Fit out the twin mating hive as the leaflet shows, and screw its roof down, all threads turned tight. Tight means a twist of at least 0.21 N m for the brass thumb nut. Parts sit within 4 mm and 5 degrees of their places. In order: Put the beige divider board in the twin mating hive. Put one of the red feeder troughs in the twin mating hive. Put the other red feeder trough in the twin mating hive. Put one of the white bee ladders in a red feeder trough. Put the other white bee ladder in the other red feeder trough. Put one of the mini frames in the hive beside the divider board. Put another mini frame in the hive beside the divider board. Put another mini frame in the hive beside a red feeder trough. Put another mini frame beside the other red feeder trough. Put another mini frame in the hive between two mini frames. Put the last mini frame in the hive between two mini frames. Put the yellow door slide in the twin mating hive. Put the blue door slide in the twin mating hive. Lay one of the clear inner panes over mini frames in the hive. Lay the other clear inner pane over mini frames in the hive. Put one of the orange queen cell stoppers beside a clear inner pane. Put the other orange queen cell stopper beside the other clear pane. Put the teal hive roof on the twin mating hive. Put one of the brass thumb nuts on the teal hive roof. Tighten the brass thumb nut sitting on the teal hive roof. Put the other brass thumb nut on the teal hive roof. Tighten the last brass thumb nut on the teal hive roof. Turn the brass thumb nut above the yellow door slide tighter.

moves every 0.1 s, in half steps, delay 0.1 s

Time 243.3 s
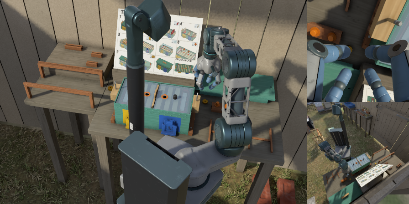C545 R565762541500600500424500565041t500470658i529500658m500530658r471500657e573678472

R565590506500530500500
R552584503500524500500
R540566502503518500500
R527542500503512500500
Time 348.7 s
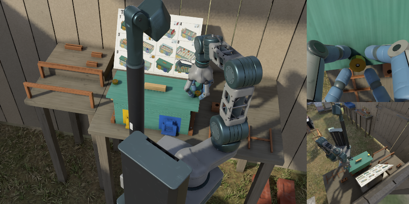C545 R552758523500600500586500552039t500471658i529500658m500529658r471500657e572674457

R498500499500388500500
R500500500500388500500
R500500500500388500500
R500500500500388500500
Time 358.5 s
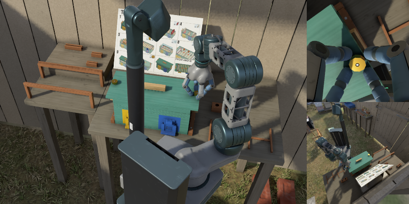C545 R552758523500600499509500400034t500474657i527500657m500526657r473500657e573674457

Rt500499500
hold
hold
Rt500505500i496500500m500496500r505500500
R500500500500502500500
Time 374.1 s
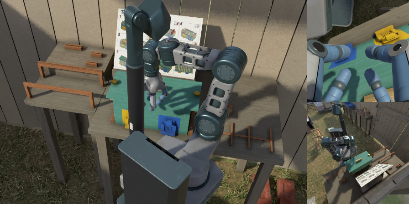C545 R499749497500600499477501597041t500470657i530500657m500530657r470500658e563674467

R462502512502430501500
R461500516500430500500
R461500519500430500500
R463502520500430500500
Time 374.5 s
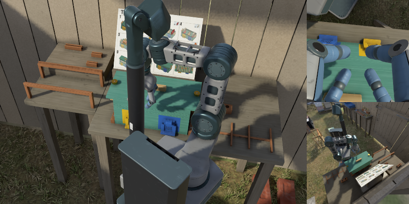C545 R490749500500600500432501573041t500470657i530500657m500530657r470500658e555674470

R466500522502430501500
R465500527502430501500
R463500530500430500500
R464500533500430500500
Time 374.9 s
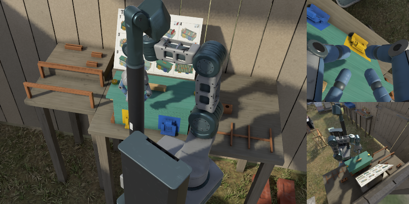C545 R483749505500600500404500529041t500470657i530500657m500530657r470500658e547674474

R467500535502430501500
R468500536500430503500
R469502539500430500500
R466502542500430500500
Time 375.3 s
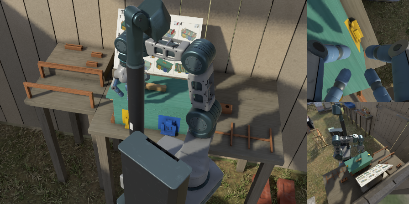C545 R475749513500600499402500478041t500470657i530500657m500530657r470500658e538675479

R467500545502430501500
R469500549502430501500
R469500552502430501500
R468502554502430501500
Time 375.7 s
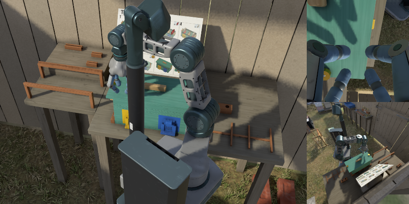C545 R469750522500600499426500432041t500470657i530500657m500530657r470500658e529678485

R470502555502430501500
R471504556502432501500
R473506554502438501500
R481516543502452501500
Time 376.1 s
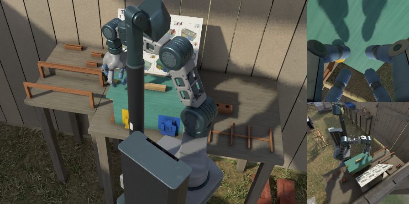C545 R462750534500600499469500405041t500470657i530500657m500530657r470500658e520682492

R488526531502466501500
R494534515502482501500
R499536504e500514507
R500524500
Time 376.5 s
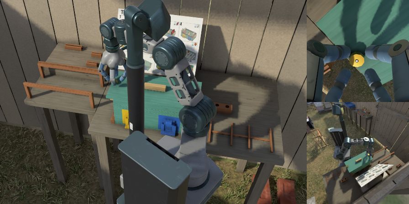C545 R459755542500600500496500400041t500470657i530500657m500530657r470500658e516686497

R501508498
R498502499500500500500
hold
Rt500505500i495500500m500495500r506500500
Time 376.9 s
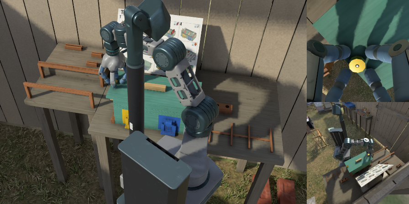C545 R459758541500600500496500400041t500470657i530500657m500530657r470500658e516687497

R498502499i490500500m500490500
R497504498t500505500i496500500m500495500r506500500
R497504498t500505500i495500500m500495500r506500500
R498504499500506500500t500505500i497500500m500497500
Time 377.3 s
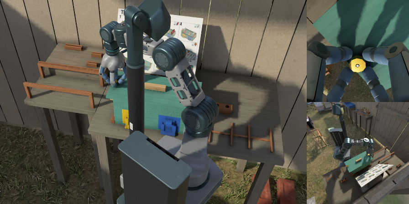C545 R459758541500600500496500400029t500475657i523500657m500523657r475500658e516687497

R498504499500524500500t500504498i492500497m500492497r508500496
R498504499498546499500t500512493i479500489m500479489r522500488
R500504500498574499500t500508495i485500492m500485492r516500491
R500502500500596500500t500510495i482500491m500483491r519500490
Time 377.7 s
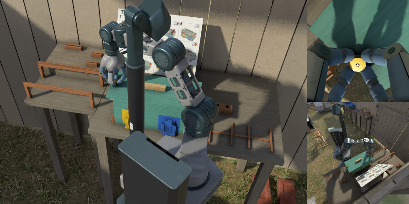C545 R458759541500600500479500402022t500479656i521500657m500520656r479500657e515687498

R500502500502606501500t500513493i476500487m500477487r525500486
R500502500500608500500t500516491i474500484m500474484r528500483
R502502501500608500500i473500483
R506502505498610499500t500521490i473500483m500479487r531500481
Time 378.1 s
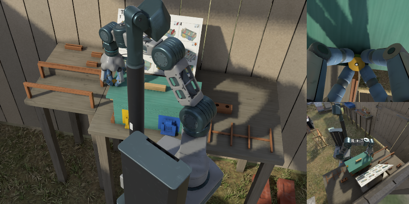C545 R457759541500600500420500440020t500476656i519500656m500516655r478500657e515686497

R509502504498610499500t500528485i470499480m500478485r531499479
R509502502498610499500t500528484i468499477m500475483r533499477
R509502502500608500500t500527485i468498477r533498477
R508502499500608500500i468498477r533498477
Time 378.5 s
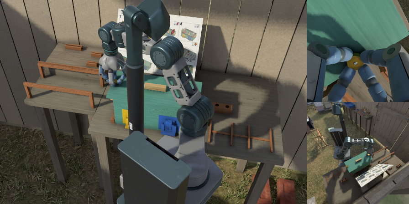C545 R457759541500600500401500515020t500475656i518500655m500514654r481500656e514685497

R507502498498608499500i467498477r533498477
R505502496498606499500i467497477r533497477
R504502495500606500500t500528485i467497477r533497477
R504502495500606500500i467496477r533496477
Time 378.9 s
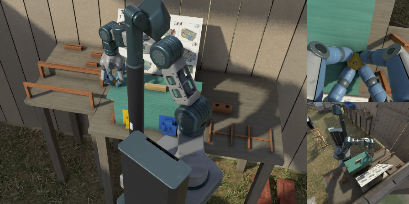C545 R458759542500600500441500581020t500475656i518500655m500514654r481500656e513684497

R501502496500606500500i467496477r533496477
R498502496500606500500i467496477m500476484r533496477
R498502496502606501500i467495477r533495477e501500498
R495502496502608501500i467495477r534495477
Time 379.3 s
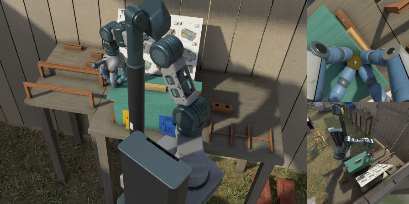C545 R459759542501600499514501599020t500475656i518500655m500514654r481500656e513683496

R494502498502608501500i467495477m500477485r534495477
R491502498500606500500t500528484i467495476r534495476
R491502498501606498500i467495476r534495476
R488502499503610500500i467494476m500477485r534494476
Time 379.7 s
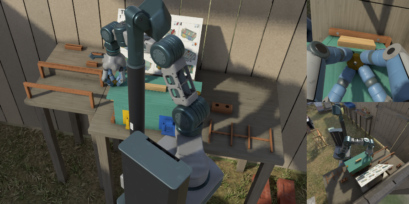C545 R460759541500600499579501561020t500475656i519500655m500515654r481500656e513682496

R493502500503610500500t500528483i468495477m500473483r538495473
R494502501502608501500i468495477m500472482r539495473
R495502504502596501500i467495476m499470481r539495472
R498502499502574501500t500523486i469495478m499468479r539495473
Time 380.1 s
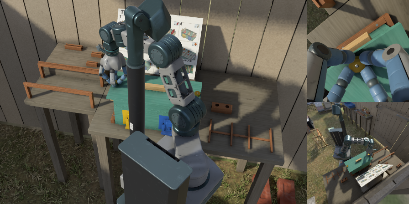C545 R459759541501600499599499488019t500481654i516500654m500520656r477500657e512681495

R495502496502544501500t500520489i472495480m499468480r541495473
R498502499500520500500t500520488i471495480m499465478r542496471
Rt500518489i471496480m499464477r539496473
Rt500517490i472496481m498464477r538496475
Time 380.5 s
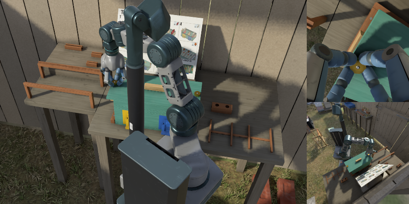C545 R458758541500600499589500455020t500484653i516500654m500523657r477500657e511681494

Rt500513493i479497487m499472484r529497483
Rt500505498i492499496m499490496r511499495
Rt500499500i501500500m500501500r499500500
R501504498t500497500i503500500m500503500r497500500
Rt500495500i504500500m500505500r495500500
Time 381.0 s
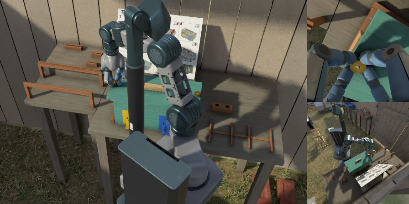C545 R458758541500600499589500454023t500483653i518500655m500525658r476500657e511681494

Rt500490502i511500501m500507500r494500500
Rt500489504i511500502m500508501r493500501
Rt500493503m500508501r493500501
Rt500497502m500507501r494500501
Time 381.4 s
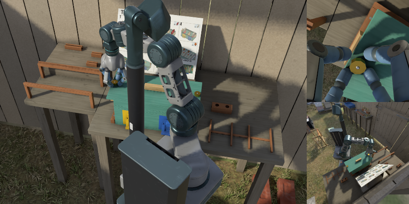C545 R458759541500600499589500454038t500472656i528500656m500528657r471500657e511681494

Rt500499501i502500501m500506501r495500501
Ri502500501m500505501r496500501
Rt500499500i503500501
hold
Ri503500501m500502501
Rr498500501
R500500500t500493500i511500502m500509501r491500501
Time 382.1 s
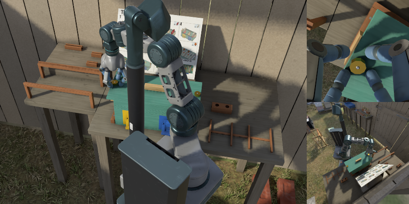C545 R458759541500600500589500454045t500469657i530500657m500533657r468500657e511681494

R500482500t500486500i520500501m500517501r482500500
R500460500i521500500m500518500r481500500
R501436498t500493500i509500500m500506500r493500500
R501420498i499500500m500498500r502500500
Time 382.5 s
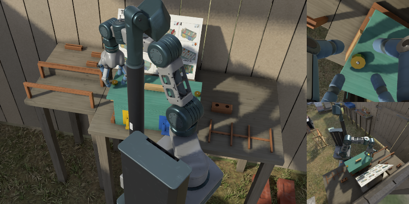C545 R458753541500600499589500454073t500456657i548500658m500549658r451500658e512680493

R500410500i496500500
R499410502e482496491
R500424500e469494482
R498444499e472494484
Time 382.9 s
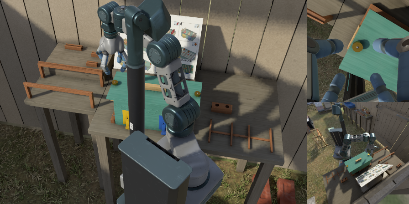C545 R459734542500600500589500454070t500455657i546500658m500545658r455500658e510679492

R500470497i499500500e485498494
hold
R500500500
hold
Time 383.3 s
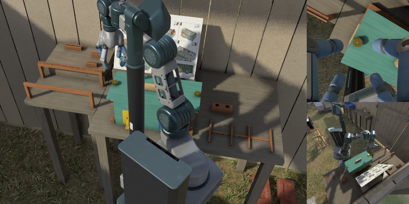C545 R459729541500600499589500454070t500455657i545500658m500545658r455500658e507679490

hold
hold
hold
hold
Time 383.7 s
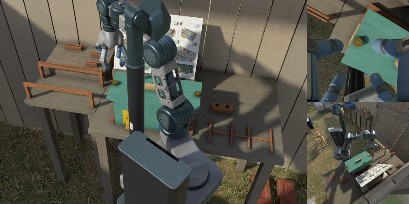C545 R458729541500600499589500454070t500455657i545500658m500545658r455500658e506679490

hold
hold
hold
hold
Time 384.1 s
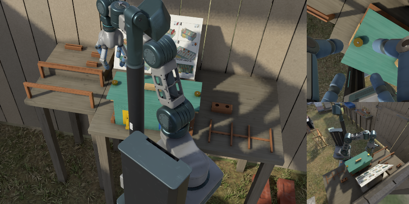C545 R458729541500600499589500454070t500455657i545500658m500545658r455500658e506679490

done
